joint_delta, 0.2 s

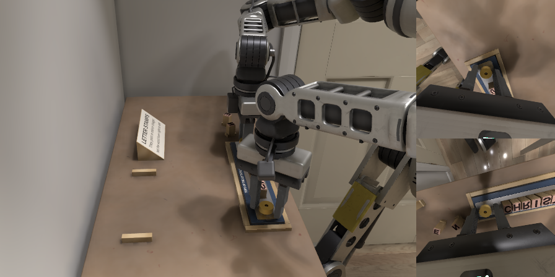R joints 41 67 -57 128 -112 90 -100, 321 -261 32, 0 0 -100, 42 91 0, 35. L joints 84 3 -102 82 -94 78 111, 411 -56 33, 0 0 -100, 51 -86 0, 35. Torso joints 386. Base. Camera 751 329 468, -42 -75 -51, -88 48 2

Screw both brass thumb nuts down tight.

R504500494499500498431483 L501499498496502498567483 B500500500
